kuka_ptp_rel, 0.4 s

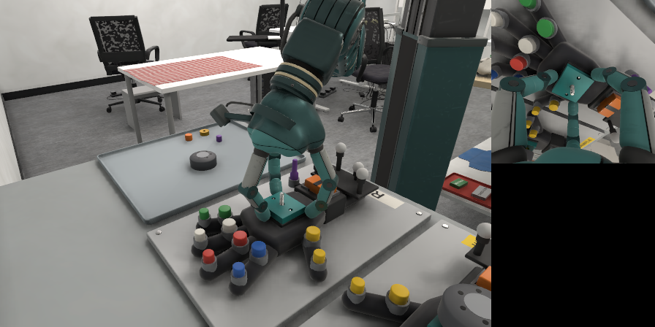R joints -79 21 91 -21 -78 -149, 211 452 61, 0 0 -100, -71 -71 0, 60, tips 0 -35 152, 34 20 153, -35 20 153. Torso joints 717. Base. Camera 211 845 332, 12 -88 -47, -99 -12 -3

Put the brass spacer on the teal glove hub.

PTP_REL {A1 0.00, A2 0.20, A3 0.62, A4 0.06, A5 -0.77, A6 -0.31}
GRIP(64.9)
SET_thumb({thumb_x 0.0, thumb_y -2.4, thumb_z 0.0})
SET_middle({middle_x 1.3, middle_y -0.2, middle_z 0.0})
